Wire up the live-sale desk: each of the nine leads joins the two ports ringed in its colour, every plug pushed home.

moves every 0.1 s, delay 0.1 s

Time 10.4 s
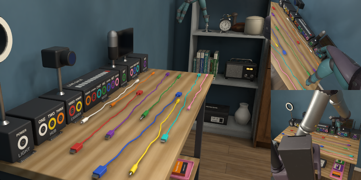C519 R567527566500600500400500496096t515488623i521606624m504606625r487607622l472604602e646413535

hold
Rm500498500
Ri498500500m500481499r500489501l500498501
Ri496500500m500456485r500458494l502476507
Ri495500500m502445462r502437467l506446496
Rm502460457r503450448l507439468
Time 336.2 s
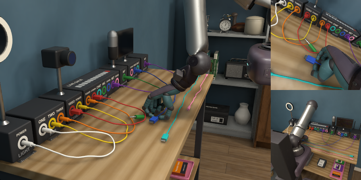C519 R522602469490598482412500548007t518532606i518563608m506543574r490540566l479540559e552474508

Rt500497502i500501501
hold
hold
R501501499t500502501i500496501
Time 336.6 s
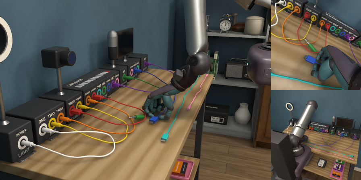C519 R522602469490598482412500548007t518532606i518563608m506543574r490540566l479540559e552474508

R501500499t500503500i500495500
Rt500504500i501495500
Ri501494500
Rt500501500i501495500
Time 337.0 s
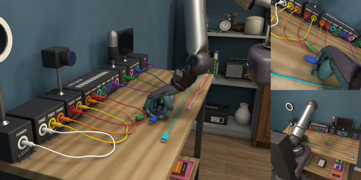C519 R522602469490598482412500548002t518534606i518559608m506543574r490540566l479540559e552474508

Rt500502498i500496498m500500499r500500499
R502500500t501510495i502490494m500500497r500500497l500500498
Rt502516491i503485490
R501498500t502517490i503485490m500500497r500500497l500500497
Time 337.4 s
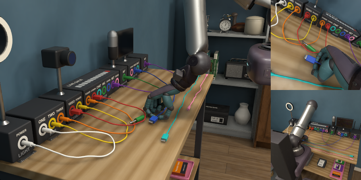C519 R522602469491598482412500548000t518537605i520554606m506543572r490540564l479540558e552474508

Rt501513493i502489494m500500497r500500497
R501495500t501508497i501493497m500500497r500500497l501500498
R501493500t500505498i501495499m500500497r500500497l501501498
R501489500t500506497m500500497r500500497l500501498
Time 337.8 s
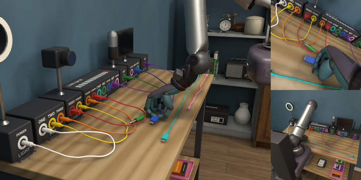C519 R522601469491598482412500548000t518538605i519553607m507544569r490540561l479540555e552473507

R501486501500501501500t501507497i501493497m500500497l500500498
R500480503500508501500m500500497r500501497l500500498
R498476508500518500500
R494474517500528500500m500501498l500501498
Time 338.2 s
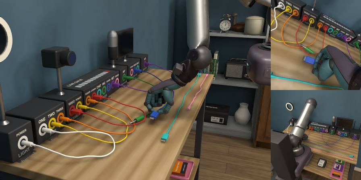C519 R522596469489598482415500552000t517537606i519553607m507544565r491541558l479540552e554469506

R490476528500536500500m500501498r499501499
R487481536499540501500t501509496i502492496e510486496
R487486542499542501500t501510495i502491495m500501499r499502499l500501500e507493501
R489492545500542501500i501490494e503500505
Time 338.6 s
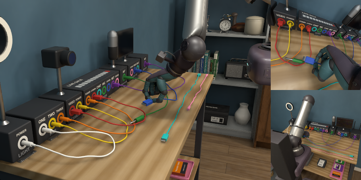C519 R518589478483598488442500581000t517538606i521553608m507545563r490542556l478541551e558461502

R491496546500542500500t502510494
R491499546500542500500t502512493i499489493
R489501546500543500500t502513493i499489493
R485503544500543501500
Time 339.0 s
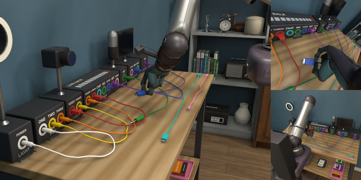C519 R514587494478598497487500599000t517538606i522553607m507545562r490543556l478542551e559462504

R481505541500542501500
R479506535500537501500i501488493
R478507529500531500500
R475508528500521500500t503513493i502487492
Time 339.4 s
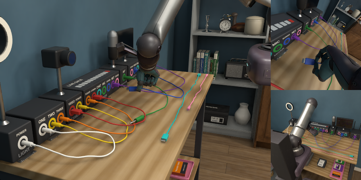C519 R508589507478597506529500596000t516538606i520553608m507545562r490543556l478542551e555468507

R470509528
R471509525t503515492i502486491
R475507519t504516491i503486490
R484504511
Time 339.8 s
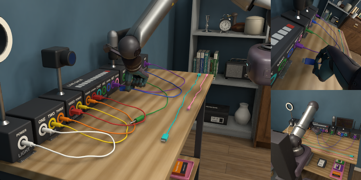C519 R498592517480597510546500589000t516538606i519552608m507545562r490543556l478542551e551476510

hold
hold
hold
hold
R499500501497503502500
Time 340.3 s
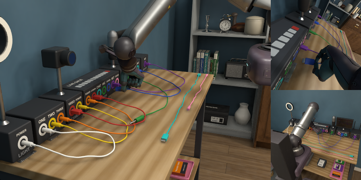C519 R495593518480597510546500589000t516538606i519553608m507545562r490543556l478542551e550479510

R497500502493505503500
R495500504490508504500
R494500504488508505500
R492499504488508505500
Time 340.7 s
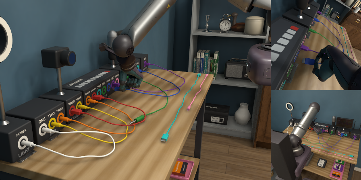C519 R493593519477597504551508585000t516538606i519553608m507545562r490543556l478542551e551479513

R492499504489507505500
R493499504491506504500
R494499503494504503500
hold
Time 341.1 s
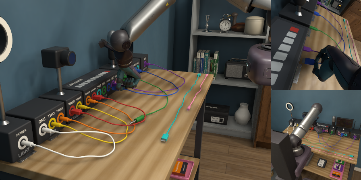C519 R490593520472596495557521579000t516538606i519553608m507545562r490543556l478542551e554480518

R499499501498501501500
hold
hold
hold
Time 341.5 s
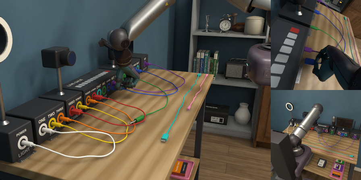C519 R489593520471595493558524578000t516538606i519553608m507545562r490543556l478542551e555481519

R500499500
R499499500
R497499501
R497499501
R496499502
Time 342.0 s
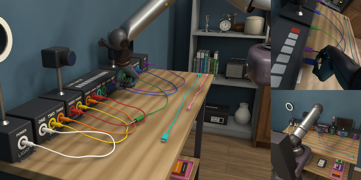C519 R489593520471595493558524578000t516538606i519553608m507545562r490543556l478542551e554481519

R496499502
R496499502
R495499502t504517490i503484489
hold
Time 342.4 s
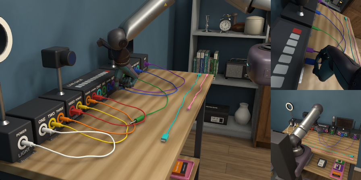C519 R488593520471595493558524578000t515539606i519553608m507545562r490543556l478542551e554482519

hold
Ri503484489
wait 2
R496499501t506517489i504483488
R494498501499500501500
R493498501501500500500
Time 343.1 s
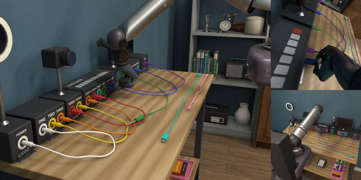C519 R487593521471595493558524578000t514539606i519553608m507545562r490543556l478542551e554482519

R492498501503500499500
R491498501502499500500
R491498502500499501500
hold
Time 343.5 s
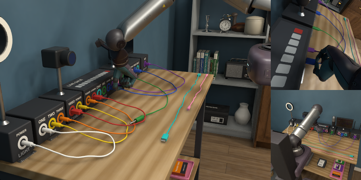C519 R487593520472596494559522578000t514539605i519553608m507545562r490543556l478542551e553483518

R492497503
hold
hold
R491497503
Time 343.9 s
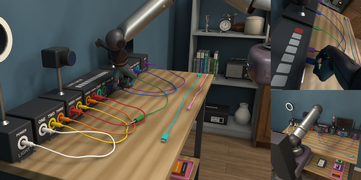C519 R486593520471596493559523578000t514539605i519553608m507545562r490543556l478542551e553483518

R490497504
R489496504501500500500
R488496505502500500500
R490497504499499500500
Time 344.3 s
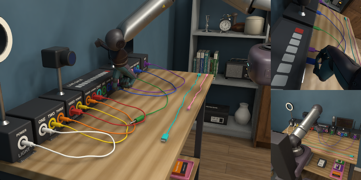C519 R486593521471596494559523578000t515540605i519553608m507545562r490543556l478542551e553483518

R489497504496499502500
R488497504497499502500
R488497504500499501500
R491497502
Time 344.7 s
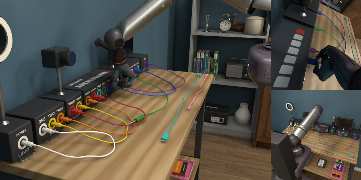C519 R486593521472596491559524577000t514540605i519554608m507545562r490543556l478542551e553484519

R495498501
R496498501
hold
hold
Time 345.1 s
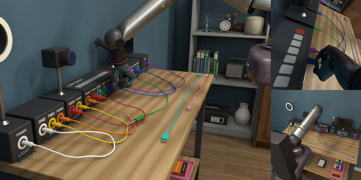C519 R486593521472596493559523578000t514540605i519554608m507545562r490543556l478542551e553483519

hold
R498498501i504482488
R500498501t505509494i503489492m500500502r500499502l501499501
R501498500t503497500i500503498m500498506r500499504l501497503
R502497500501499500500t502487501i498513500m500497508r501497507l501498504
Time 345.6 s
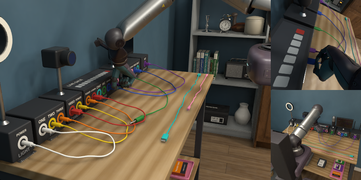C519 R486593521471596492558524578000t515540605i519554608m507545564r490542557l478541552e553483519

R505490499501493500500t502486501i498515500m500499508r500498507l501498507
R510481496502485499500t502485502i498513501r500499505l500499505
R519474486504474498500t502492501i499509500m500501504r500500503
R528472473505465498500t501499500l500500501
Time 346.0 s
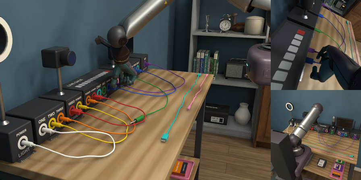C519 R487590520473596491550522584017t517524607i517569608m507543573r490540565l479539559e555480519

R534478459506458498500t500502500i500499500
R535485449507455499500i500496500
R535493442507454499500
R535497439507453500500t500501500i500498500e508477482
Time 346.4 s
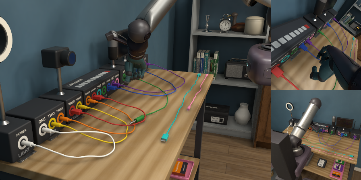C519 R498583506480597487506514599017t517525607i517569607m507544574r490540566l479539559e562466516

R535502440507453501500
R535507441507454502500
R532514446506457503500
R528521453505460503500e486512495
